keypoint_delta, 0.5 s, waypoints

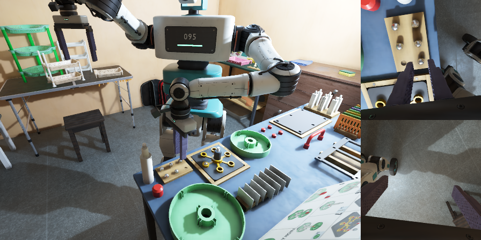R -446 175 856, 0 100 0, -98 0 21, 128. L 0 463 543, 0 100 0, -52 0 85, 28. Base. Camera 517, 0 50 86, 100 0 0

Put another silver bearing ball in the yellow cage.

R500500500 L500531500499499499500499499 B500500500
